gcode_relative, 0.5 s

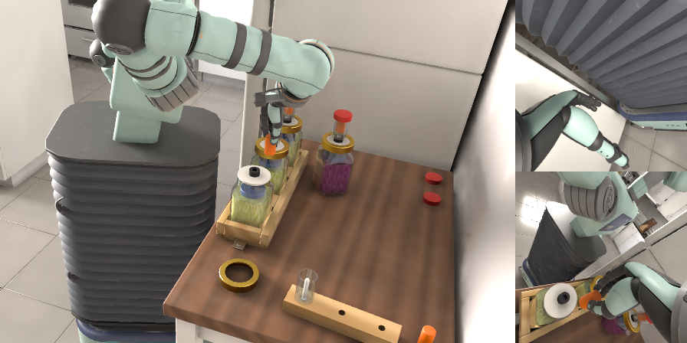R 290 -355 1041, 0 -1 -100, -24 97 -1, 15, tips 13 24 104, 18 53 105, 3 52 105. L 52 285 513, 0 0 -100, -65 76 0, 81, tips 13 10 103, 18 -89 104, 3 -89 105. Base. Camera 183 -1212 1521, 9 83 -55, 100 -5 8

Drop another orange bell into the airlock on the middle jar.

T1 G91 G1 X15.8 Y90.7 Z26.7 A0.0 B0.0 C0.0 S0.7
